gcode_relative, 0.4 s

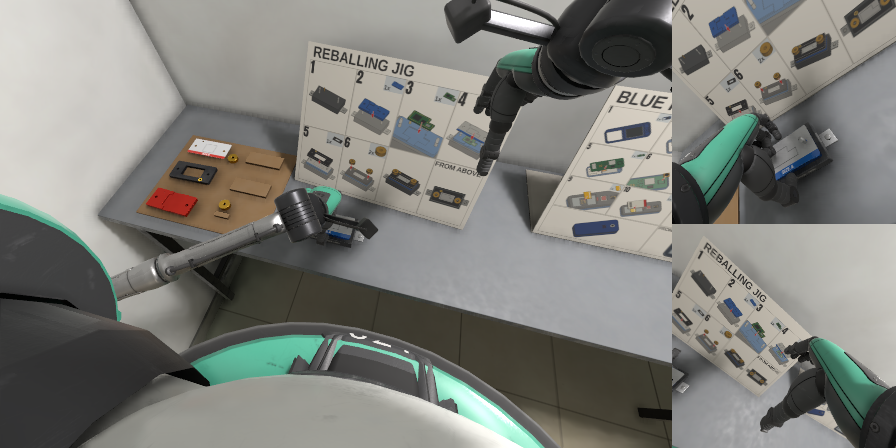R 419 -100 297, 0 0 -100, 100 0 0, 96, tips 15 -12 123, 21 106 124, 4 106 125, -13 107 122, -28 104 102. L 381 114 27, 0 1 -100, -100 0 0, 37, tips 15 -11 112, 15 -83 114, 7 -44 74, -10 -41 64, -22 -39 59. Base. Camera 82 17 568, 48 13 -87, 25 -97 -1

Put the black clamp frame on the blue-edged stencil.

T2 G91 G1 X-1.0 Y-0.4 Z35.6 A0.0 B0.0 C0.0 S36.3
T2 M100 (index) -0.1 1.4 -0.1
T2 M100 (ring) 0.0 0.1 1.4
